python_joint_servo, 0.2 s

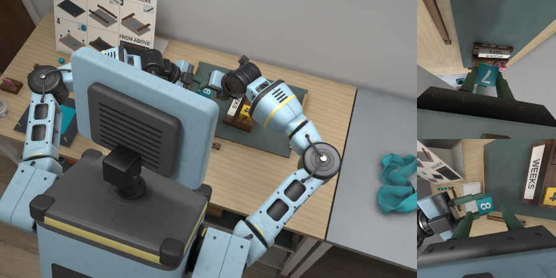R joints 129 32 -88 92 102 -61 -128, 590 -42 204, 21 54 -81, 19 -84 -51, 62. L joints 125 30 -93 91 -78 45 -35, 601 -1 166, 24 -65 -72, 96 5 28, 39. Torso joints 347. Base. Camera -127 -293 1295, 44 17 -88, 32 -95 -2
right.servo_j([2.249, 0.565, -1.534, 1.611, 1.783, -1.059, -2.240])
right.gripper.move(0.062)
left.servo_j([2.190, 0.519, -1.623, 1.595, -1.369, 0.791, -0.608])
left.gripper.move(0.039)
torso.move(0.347)
base.move(0.000, 0.000, 0.000)

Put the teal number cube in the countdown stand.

right.servo_j([2.218, 0.533, -1.539, 1.586, 1.768, -1.039, -2.246])
left.gripper.move(0.000)
